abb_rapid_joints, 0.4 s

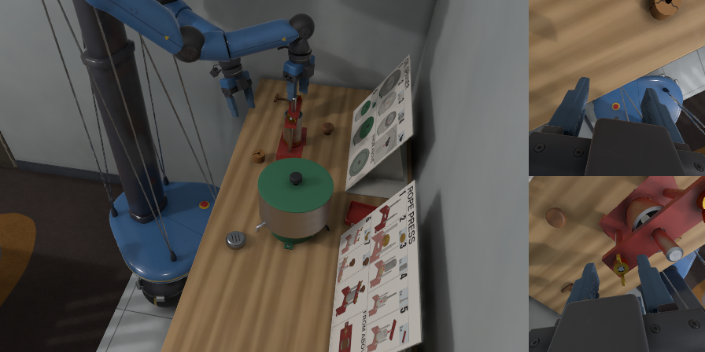R joints -43 38 61 0 -99 54, 511 176 221, 0 0 -100, -18 -98 0, 48. L joints -16 -31 119 0 -67 -1, 319 150 104, 33 -10 -94, -28 -96 0, 64. Torso joints 830. Base. Camera 1049 -928 1083, -36 60 -71, 86 51 0
T_ROB_R: MoveAbsJ [-43.1,38.3,61.2,-0.4,-98.9,53.5], vmax, fine, tool0;
T_ROB_R: g_MoveTo 47.8;
T_ROB_L: MoveAbsJ [-15.6,-30.9,118.8,0.4,-67.4,-1.0], vmax, fine, tool0;
T_ROB_L: g_MoveTo 63.7;
Set_torso [830.2];
Set_base [0.0,0.0,0.0];

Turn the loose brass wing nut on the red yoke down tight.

T_ROB_R: MoveAbsJ [-46.3,38.2,62.0,-0.3,-99.7,53.1], vmax, fine, tool0;
Set_base [-0.1,0.0,0.0];
